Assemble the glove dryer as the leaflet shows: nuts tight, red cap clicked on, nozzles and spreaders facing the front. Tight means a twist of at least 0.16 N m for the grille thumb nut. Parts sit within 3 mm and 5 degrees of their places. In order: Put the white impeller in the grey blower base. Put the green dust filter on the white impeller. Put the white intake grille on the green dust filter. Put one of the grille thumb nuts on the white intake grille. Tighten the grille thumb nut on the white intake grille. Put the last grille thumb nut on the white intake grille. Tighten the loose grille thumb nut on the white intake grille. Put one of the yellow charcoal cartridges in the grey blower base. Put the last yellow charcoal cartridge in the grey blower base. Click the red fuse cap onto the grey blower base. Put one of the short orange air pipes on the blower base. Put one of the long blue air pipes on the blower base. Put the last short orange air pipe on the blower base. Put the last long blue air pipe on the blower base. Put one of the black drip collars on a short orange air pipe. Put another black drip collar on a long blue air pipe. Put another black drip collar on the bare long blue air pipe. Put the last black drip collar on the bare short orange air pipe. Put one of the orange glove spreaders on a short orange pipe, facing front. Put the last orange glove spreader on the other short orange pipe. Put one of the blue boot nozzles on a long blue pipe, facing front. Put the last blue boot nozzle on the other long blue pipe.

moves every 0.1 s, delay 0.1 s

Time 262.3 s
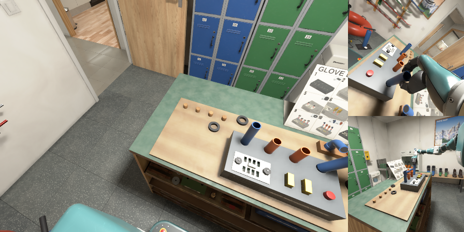C552 R643611298476597510411474538025t515526624i524566625m507566625r490543556l478542551e621568229

R494501501498500495500
R492501501497500495500
R492500502498500496500
R492500502498500496500
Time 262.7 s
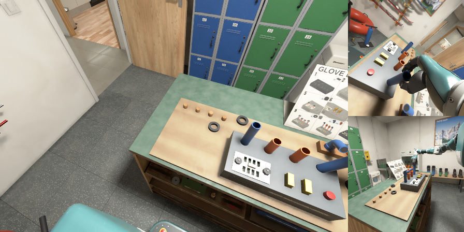C552 R642612299481598508410479538025t515526624i524566625m507566625r490543556l478542551e621568228

R492500502498500495500
R492501501498500495500
R491501501498500495500
R493501501
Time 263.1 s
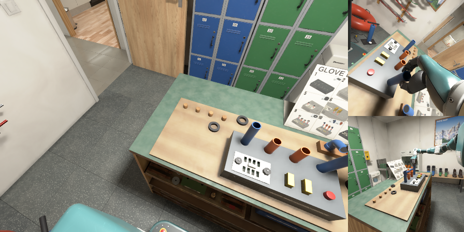C552 R640613299486599506409485538025t515526624i524566625m507566625r490543556l478542551e622568225

hold
R498499500
hold
R498499499500500499500
hold
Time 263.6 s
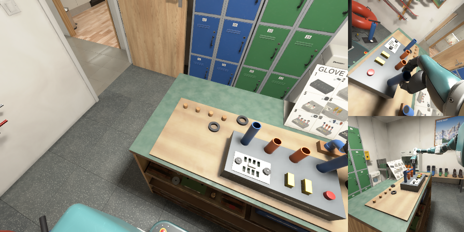C552 R638613300490599504408489539025t515526624i524566625m507566625r490543556l478542551e622568225

hold
R493501502499500497500
R488505504497500494500
R487510504497500493500
